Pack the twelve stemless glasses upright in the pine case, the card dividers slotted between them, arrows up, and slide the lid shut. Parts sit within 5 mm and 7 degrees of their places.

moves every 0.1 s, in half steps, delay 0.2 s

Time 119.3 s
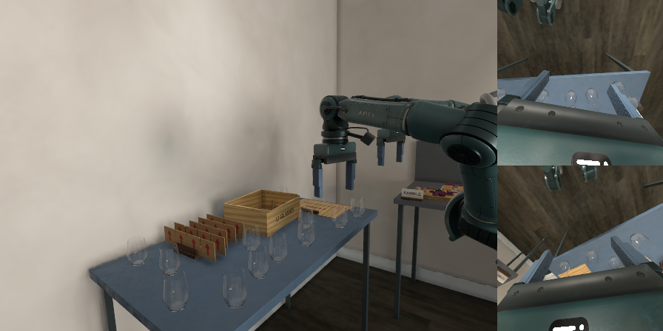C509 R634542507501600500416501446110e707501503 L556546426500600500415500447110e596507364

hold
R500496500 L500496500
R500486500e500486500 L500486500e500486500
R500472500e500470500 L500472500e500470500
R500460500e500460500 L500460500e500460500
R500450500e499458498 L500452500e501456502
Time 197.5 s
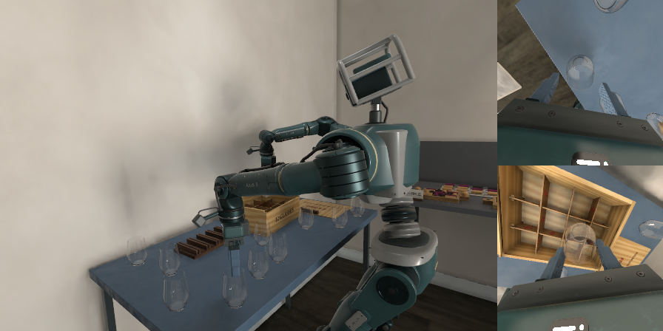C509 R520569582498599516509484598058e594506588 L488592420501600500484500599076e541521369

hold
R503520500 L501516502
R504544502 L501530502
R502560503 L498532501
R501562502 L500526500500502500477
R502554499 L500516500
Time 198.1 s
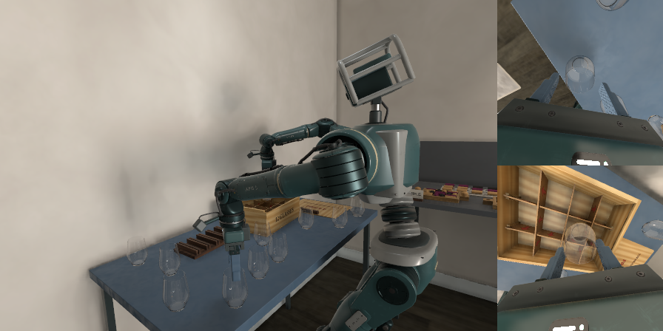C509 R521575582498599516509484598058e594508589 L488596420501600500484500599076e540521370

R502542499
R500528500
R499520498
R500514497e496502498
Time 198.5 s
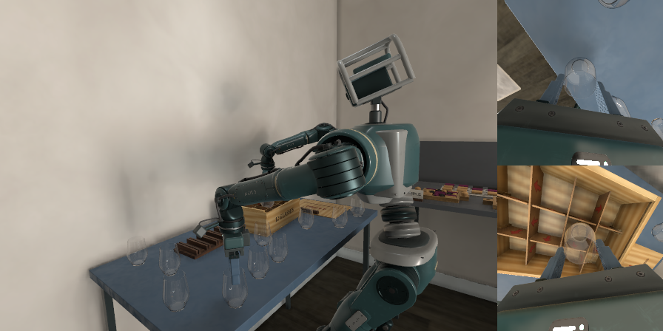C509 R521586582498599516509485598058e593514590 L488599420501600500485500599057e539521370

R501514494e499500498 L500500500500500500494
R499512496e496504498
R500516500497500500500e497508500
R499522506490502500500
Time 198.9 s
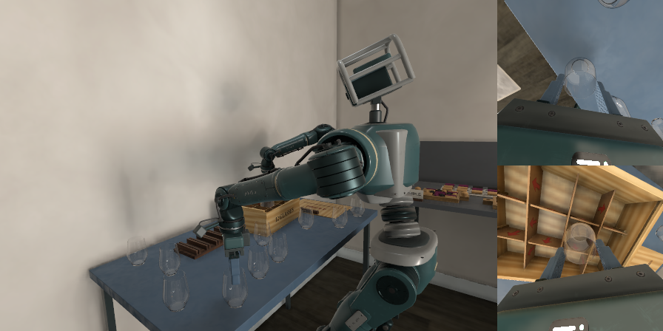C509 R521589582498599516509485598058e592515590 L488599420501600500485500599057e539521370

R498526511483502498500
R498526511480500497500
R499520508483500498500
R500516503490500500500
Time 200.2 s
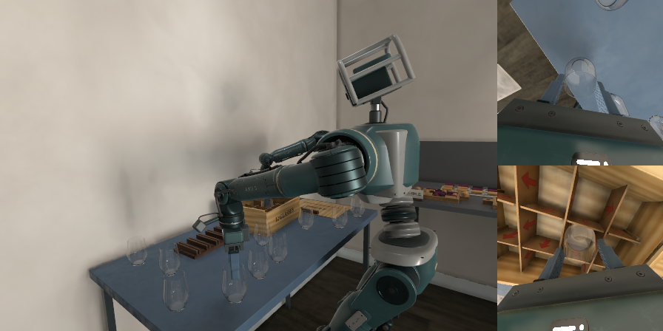C509 R521598583500600500510500600064e592523591 L488594420501600500485500599057e540521370

R501456502 L510416564503504500500e464516512
R503436508500502500500 L513438585503504500500
R507426520501506502512 L512458600503506500500
R520440550503516508500 L517478610503506500500
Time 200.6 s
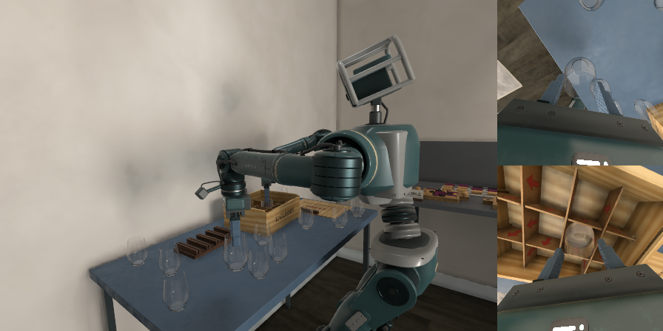C509 R521593584500600500510500600064e593520591 L489575429500600501487499599057e537523371

R530460580506526511500 L518488611504506499500
R536482595506530511500 L518494611504506499500
R538496599507532512500 L516494612504506502500
R541506602507532512500 L516494612504506502500
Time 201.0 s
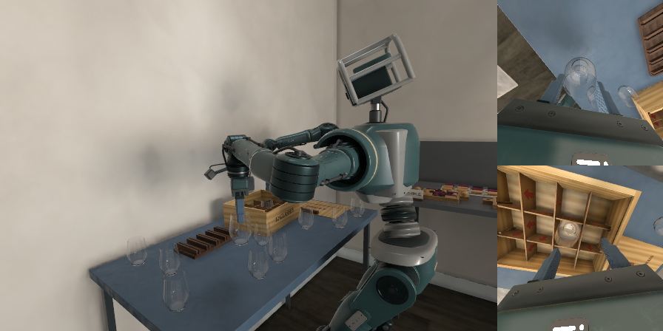C509 R525580594496600503521498598076e601513596 L493569452500600503491497600057e519525381

R539510603507532512500 L519494613504506502500
R539512603508532514500 L516494612504506502500
R541512602508532514500 L516494612506506501500e443504605
R541512602507532512500e538506511 L518494611504506499500
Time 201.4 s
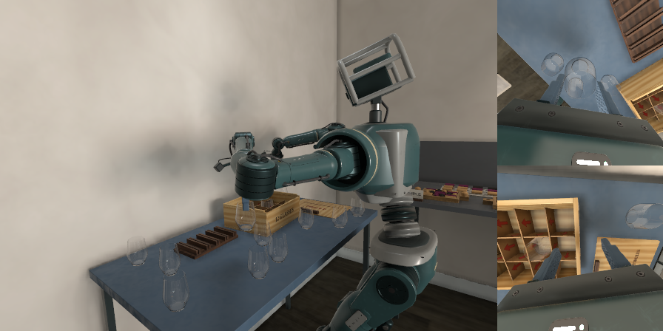C509 R533581616488599510544496590076e613514601 L496568476499600505495495600057e501528399

R541514602508532511500 L518494611503506500500
R538516599508532511500 L515494611504506502500
R536524593507530512500 L516494612506506501500
R527530570504522509500 L518494611506506501500
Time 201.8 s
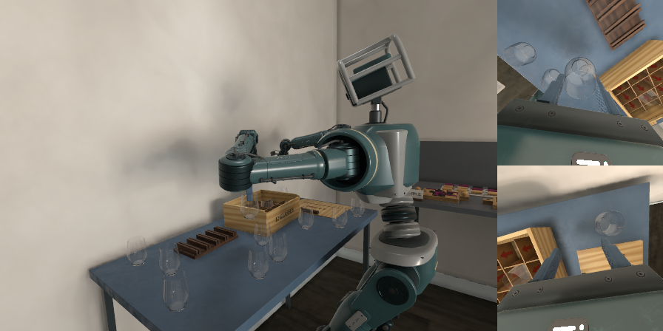C509 R541583638482597519564497577076e622516604 L500566500499600507500493600057e491528423

R518532544504514505500 L519494610504506502500
R508526521502506503500 L518494611504506502500
R502518506 L515494611506506501500
L515494611506506501500
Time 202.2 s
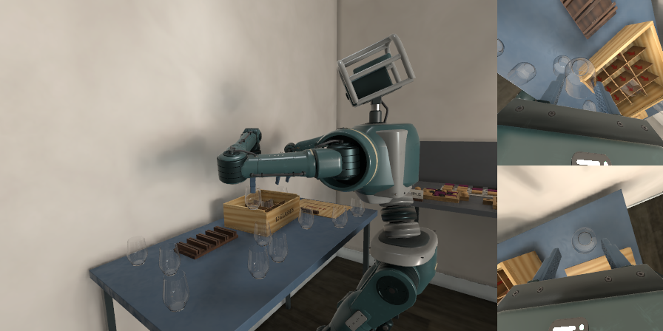C509 R547589653479594526577499564076e624521605 L504565524499599510504490599057e488528447

L517496610504506502500
Re500500500 L517500610504506502500e536486595
L515506604504506502500e540490585
L510516580e535496564
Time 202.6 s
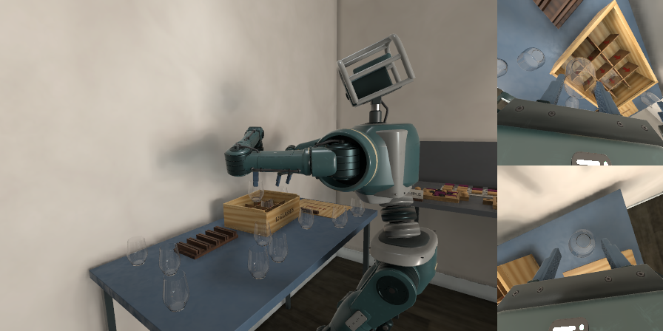C509 R548592654479594526577500564076e624522606 L508564548499599513508488599057e493527470

L507526552503502500500
L501522524
L498518507
hold
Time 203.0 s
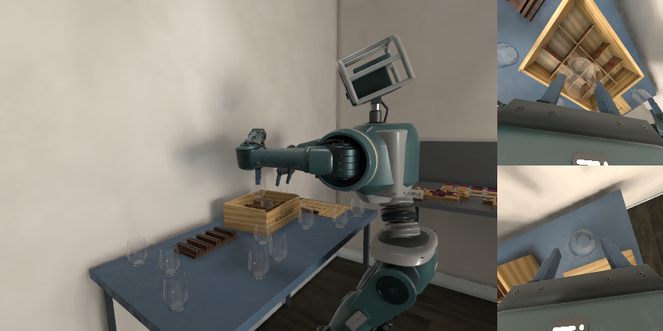C509 R548591654479594526577500564076e624522606 L510568566498599514511486598057e500526485

L500502500
hold
hold
hold
R502510499 L500520500
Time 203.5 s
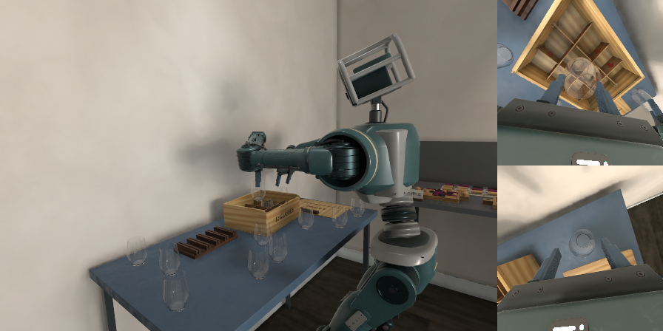C509 R548592654479594526577500564076e624522606 L510570567498599515512485598057e501527485

R503522500 L501542502
R503530500 L501558502
R501530502 L501560502
R503526500 L502554499
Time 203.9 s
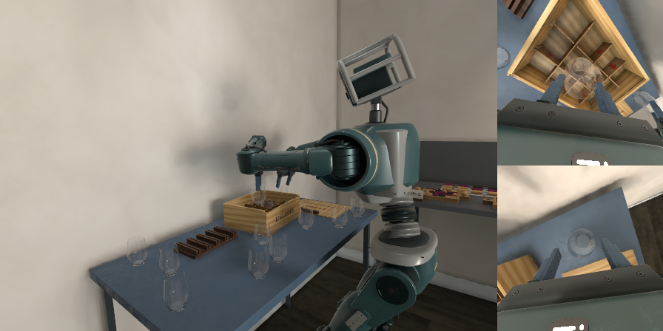C509 R548595654479594526577500564076e624524606 L510576567498599515512485598057e501530485

R503518500500500500477 L499542498
R500508500 L499528498
R500502500 L500520500
L500514497
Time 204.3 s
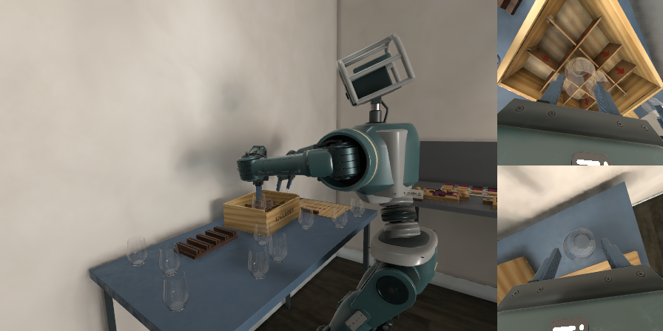C509 R548599654479594526577500564076e624526606 L511586567499599515512485598057e501536485

L502512496
L500514497
R500500500500500500493 L500516500
L498522504492500499500
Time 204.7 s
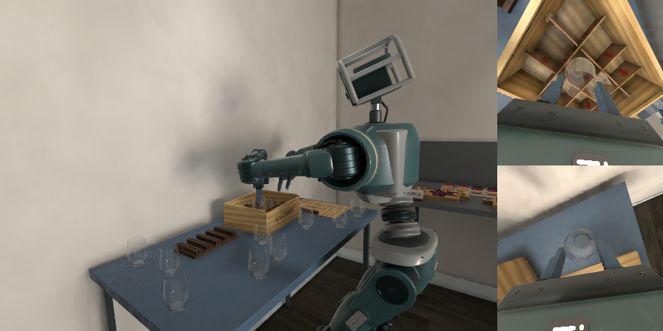C509 R548600654479594526577500564058e623526606 L511590567498599515512485598057e501538484

L499526508483500498500
L500526510480500497500
L499520508483500498500
L498514504490500500500
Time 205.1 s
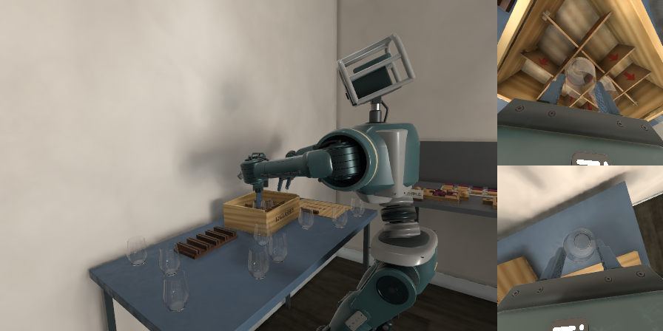C509 R548600654479594526577500564058e623526606 L510595568500600507511493599057e504539488

L500510503
L500506500
hold
hold
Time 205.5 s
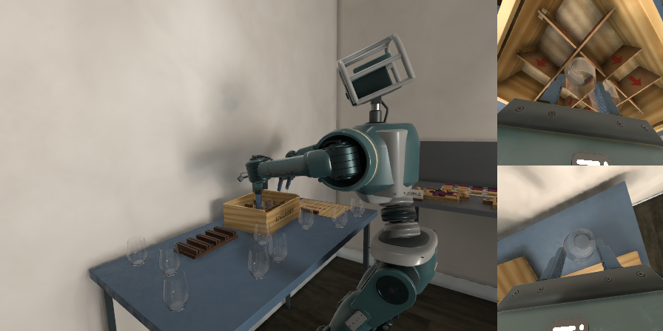C509 R548600654479594526577500564058e623526606 L510598569500600500511499599057e508540493

L500502500499500498510
L500502500499500498507
L500502500500500500500
hold
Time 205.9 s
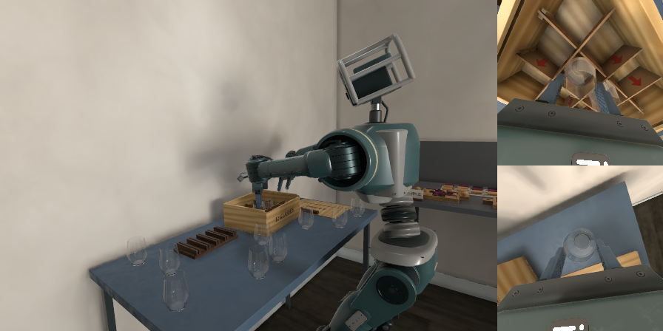C509 R548600654479594526577500564058e623526606 L510598569501600500511500599064e508540493

R500488500 L500498500
R500470500 L500496500
R498442497500502500500 L500484500
R493416490500504500500 L500466500
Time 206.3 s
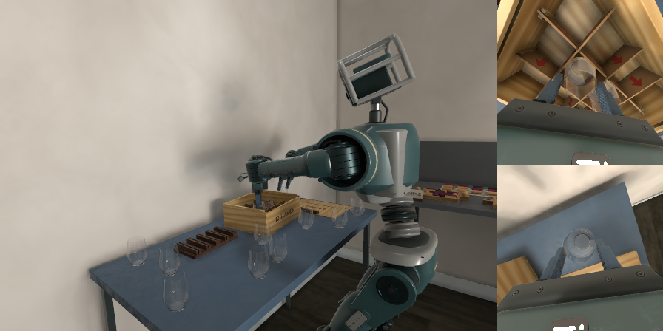C509 R548598654479594526577500564058e624526606 L510598569501600500511500599064e508540493

R486402478500506500500 L498446494
R477404465500510500500e493446490 L495430484e482460483
R466414451500516500500 L484434462498496501512
R455432436500522500500 L470450430500492503500
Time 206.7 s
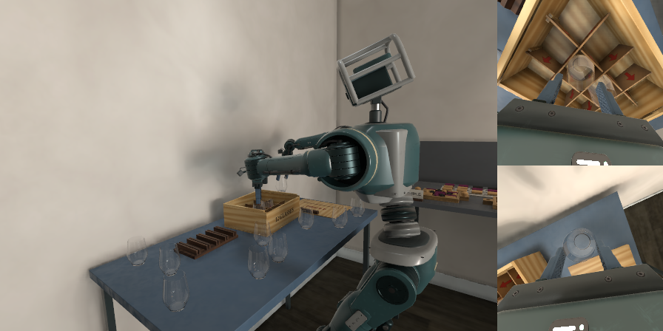C509 R546580651480594527579500561058e625519606 L510590568501600500511499599064e507537493

R446452423500524500500 L462470409500490503500
R441468417500526500500 L458488399500490503500
R440480415500528500500 L456500398500490503500
R440488413500528500500 L457504395497490502500
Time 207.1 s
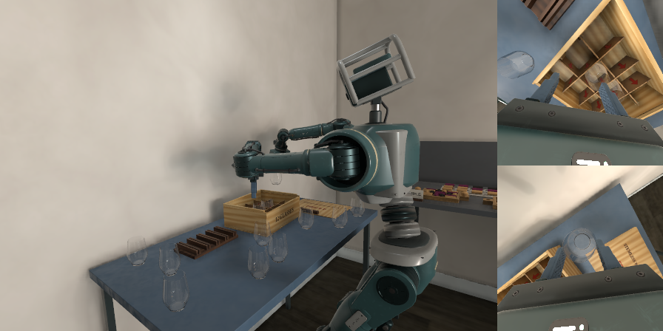C509 R536567636484594530588500547058e619509602 L503580552498600500506500600076e498532480

R441492414500528500500 L458506397497490502500e473498403
R442498416500528500500 L458506399500490503500
R450508425498524501500 L456506398500490503500
R463518447498516501500 L458508399497490502500
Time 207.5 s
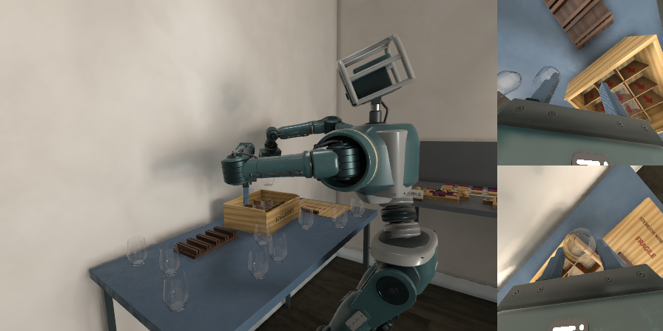C509 R523564618491594533596499527058e605505595 L494581530496600500498500600076e490533458

R479522471500510500500 L458506399498490504500
R493520490 L459506398498490504500
R499512498 L458506397500490503500
L456504398500490503500
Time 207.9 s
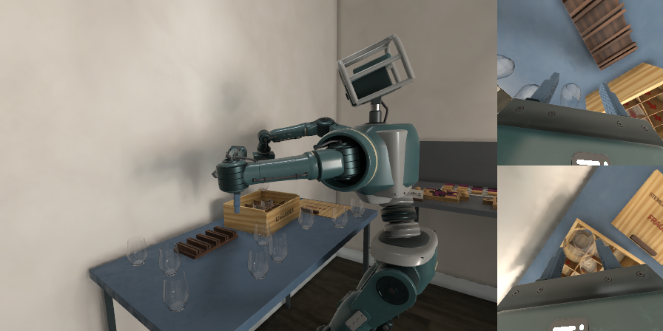C509 R516568608495594534599499516058e594507589 L485582508493600499491500600076e489533436

R500500500 L456504398498488504500e526484411
L458506397498488504500
L459506398500490503500
L458506397500490503500
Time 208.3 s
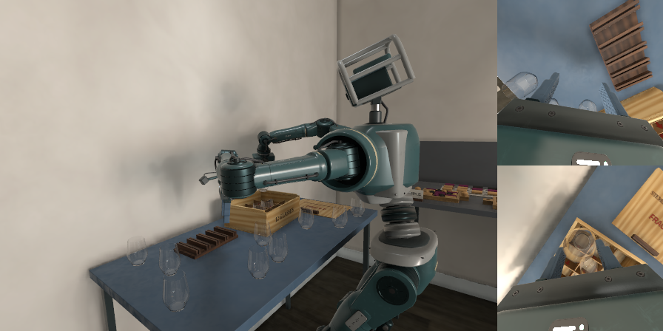C509 R516569608495594534599499517058e594508589 L476583486491600498482501598076e493531415

L456504398498490504500
L458504399498490504500
L458506399498490504500
L459506398500490503500
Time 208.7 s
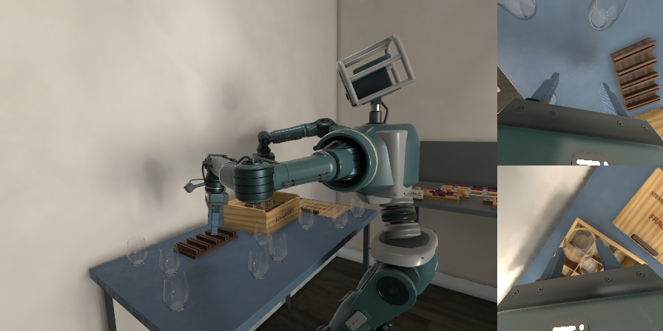C509 R516569608495594534599499517058e594508589 L467584463489599496475501597076e502530398

L459506398500490503500
L458506399498490504500
L458508399498488504500
L459512401500490503500
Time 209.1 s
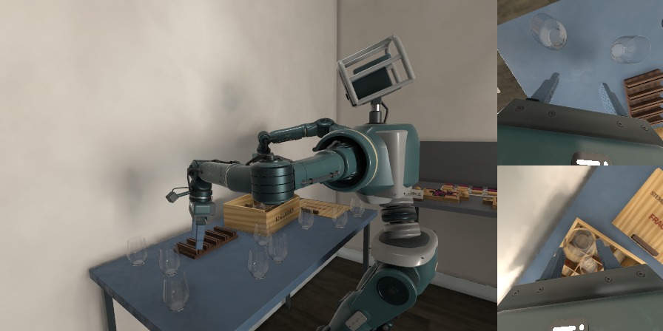C509 R516569608495594534599499517058e594508589 L457586441487599495468500595076e512528387

L464516412500492503500
L475522436500494503500
L485524464500496503500
L495520486498498501500
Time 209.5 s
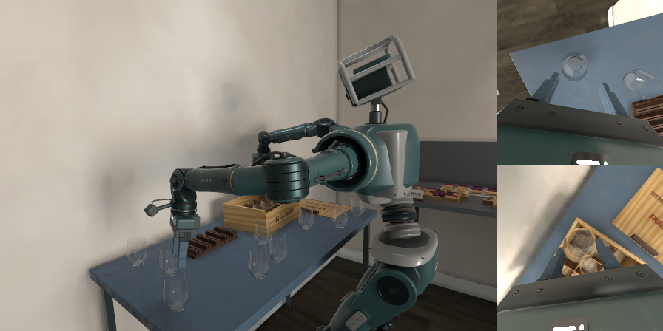C509 R516569608495594534599499517058e594508589 L449589422485599494461500592076e518526382

L499512498
hold
hold
hold
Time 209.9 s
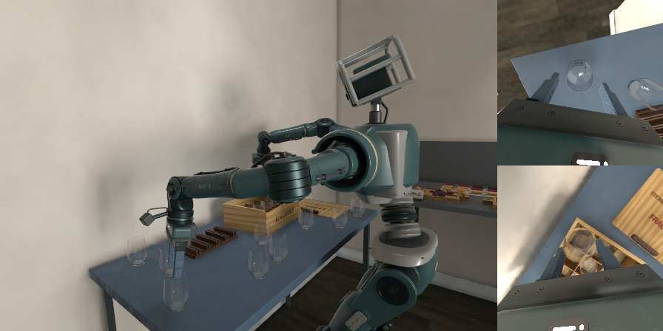C509 R516569608495594534599499517058e594508589 L448592419484599493460500592076e519525381

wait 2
R500522500e497502500 L500516500
R499546498 L500530500
R499562498 L500534500
R500562500 L500528500500500500477
R501554504 L500516500
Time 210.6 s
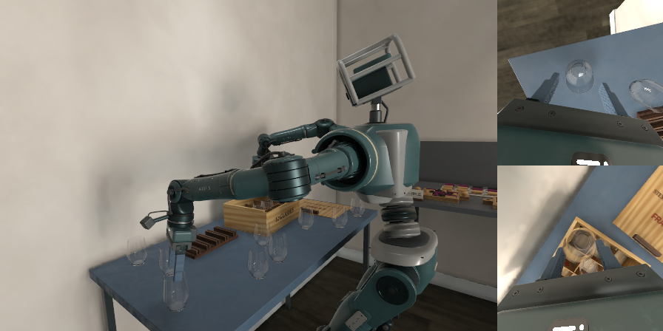C509 R516574608495594534599499517058e593509589 L448595419484599493460500592076e518525382

R500542510
R499532508
R500528503
R499526498
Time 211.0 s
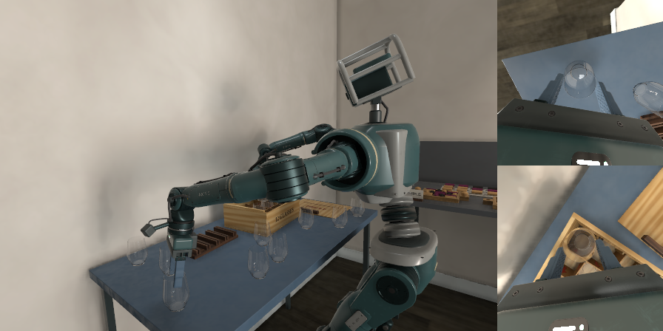C509 R516586609495594534599499517058e592515589 L448599419484599493460500592058e517526382

R500530497 L500500500500500500494
R502530499
R502526499
R502522499
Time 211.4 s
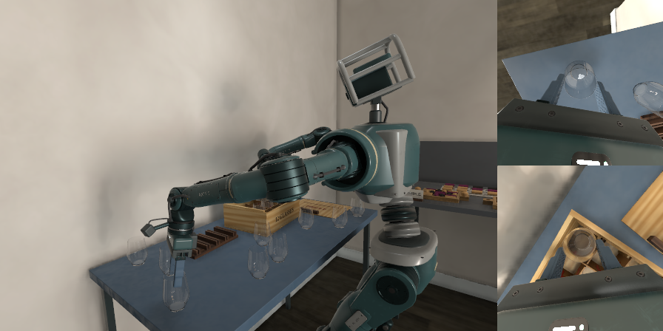C509 R516592609495594534599499517058e591519589 L448599419484599493460500592057e517526382

R500516500
R500510500
R499506498
R499504498
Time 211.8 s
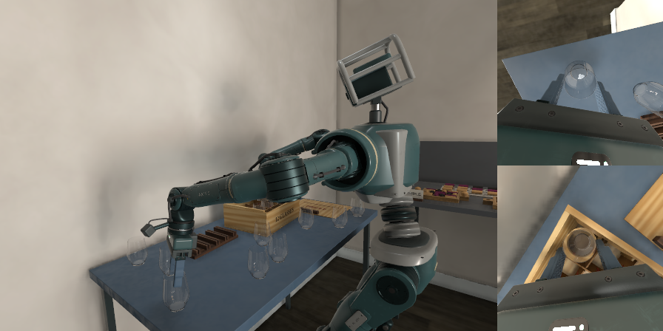C509 R516597609495594534599499517058e590521589 L448599419485599493460500592057e517526382

hold
hold
R500502500500500500510 L501482504
R500502500500500500506 L504466512
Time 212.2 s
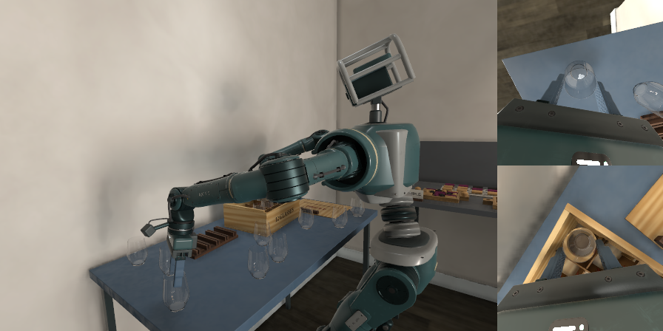C509 R516598608495594534599499517058e590522589 L448599419484599493460500592057e517526382

R500500500 L516458538501500502500
R501492502 L527458567
R500476500 L534464587501500502500
R500456500 L537470597501500502500
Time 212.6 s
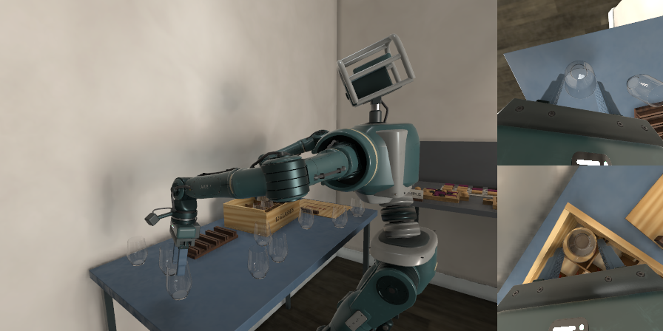C509 R516598608495594534599499517064e590522589 L450594423484598493460500592057e518525382

R504430499 L538472601501500502500
R516414498497498500512 L539474603504500502500
R541418492494494499500 L539476603
R568434484492492496500 L540476605501500502500
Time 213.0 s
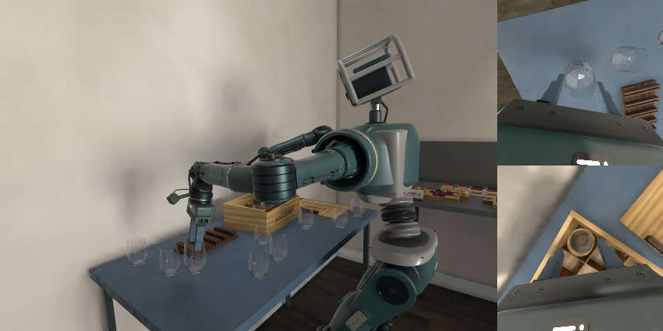C509 R517586608495594534599499517065e592517590 L458586445482598494460498592057e513527386

R590460480489490496500e585458537 L540476605501500502500e453504560
R601484478488486494500 L541476602502500503500
R605502477487486492500 L540474600
R608510477487488492500 L541476602501500502500
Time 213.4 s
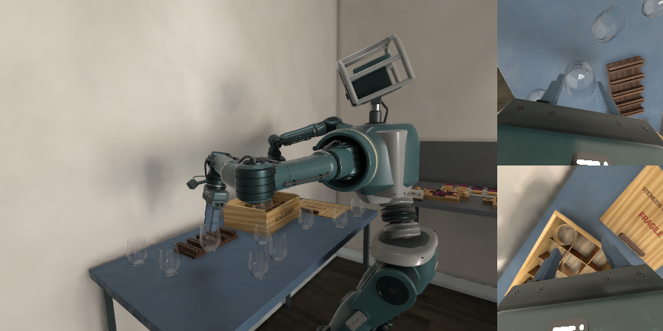C509 R532574605495596528597499524076e606506596 L467581468481598495460496592057e503529397

R608516477485488494500 L539476603
R608516477485486494500 L539476603504500502500
R608516477487486492500 L539476603
R607514476487486492500e596512506 L541476602502500503500
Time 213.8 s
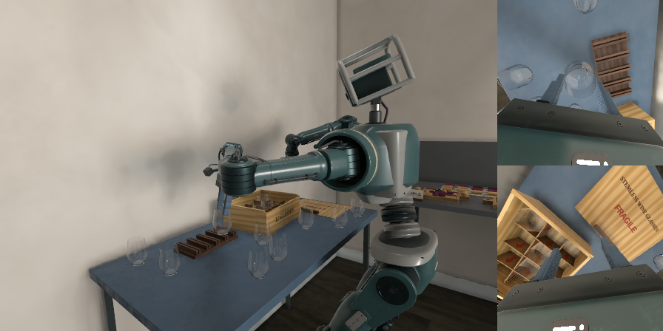C509 R555576600496598518594497534076e627506603 L476576490479598496460495591057e493530415

R607514476487486492500e597516500 L541476602e485486604
R608514477488488494500e600524493 L540476600502502503500
R608516477488488494500 L541476602
R608514477487486492500 L541476602502500503500e510468600
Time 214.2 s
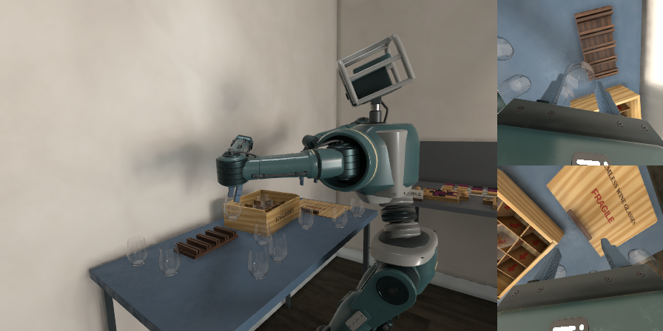C509 R578579595500600508590497544076e648509605 L484570512478597498460493591057e488529437

R606514479487486492500 L539476603e517462600
R606514479487488492500 L538478601504500502500e524476599
R607514476487488492500 L540488600e530486595
R605514477488486494500 L538496594502500503500
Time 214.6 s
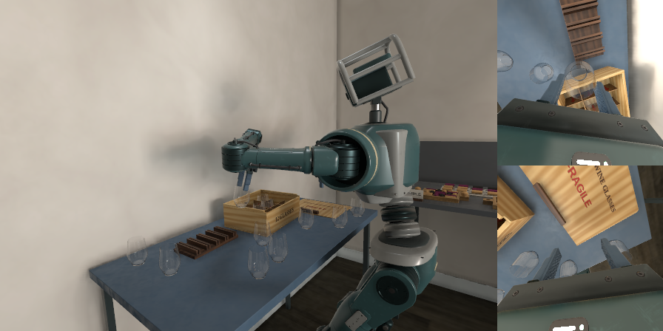C509 R601582590503600499585498552076e671517601 L493565534476597499460491591057e490523459

R605522477488486494500 L528512571
R599526479488488494500 L518526544
R572530484491492494500 L506528518
R547532490494494495500 L501520504
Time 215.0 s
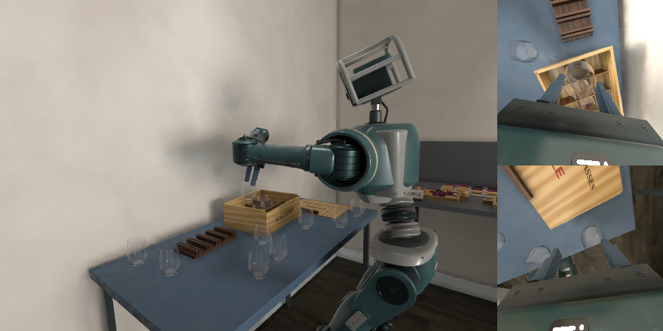C509 R624585585507599491579500561076e692531587 L500566552475597500460490591057e497521478

R523526498
R507518500
hold
hold
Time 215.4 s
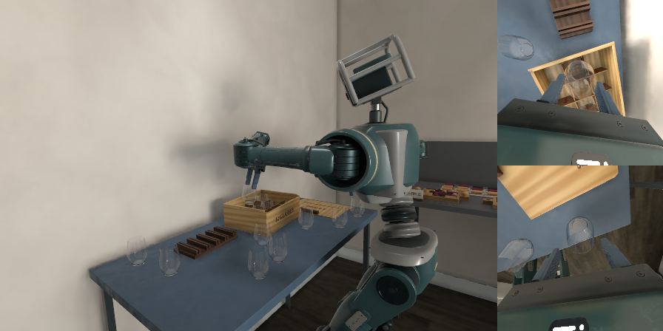C509 R632591583510599487577501564076e701537577 L501570553475597500461490591057e498523480

hold
hold
L500500500
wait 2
R501516502 L500520500
R501532502e498486504 L497542500
R500536500e499482506 L497558500
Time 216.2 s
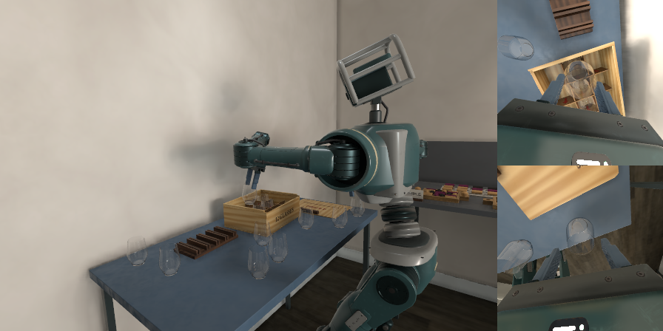C509 R632592583510599487577500564076e701537578 L500570553475597500461490591057e498523480

R500528500500500500477e495488506 L499562498
R502516499e501492502 L499556496
Re500496500 L498542497
R500500500 L498528497
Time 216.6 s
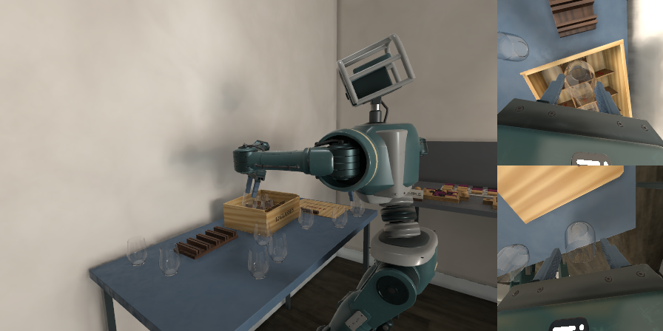C509 R632598583511599487577500564070e700534579 L500581553475597500461490591057e498529480

L500520497
L502514499
R500500500500500500493 L502512499
R500500500500500500504 L502514499
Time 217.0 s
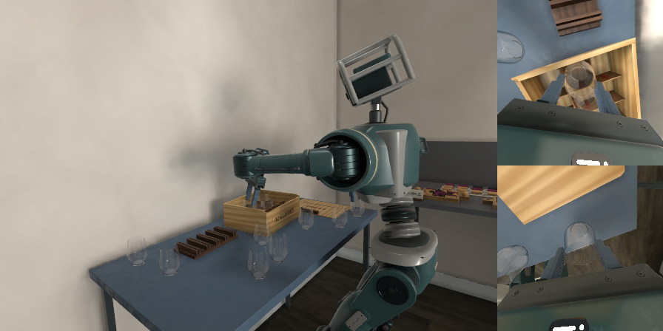C509 R632599583511599487577500564058e700534579 L500588552475597500460490591057e497533479

L502516499
L500522503496500495500
L496526505493500488500
L495526506492500486500
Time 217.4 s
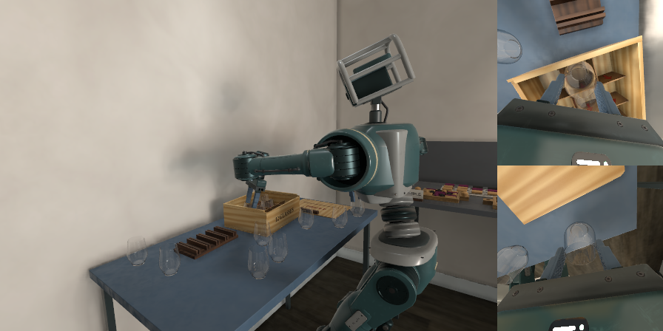C509 R632599583511599487577500564058e700534579 L500591552475597500461490591057e497534479

L495522504492500489500
L497514502
L498508501499500498500
hold
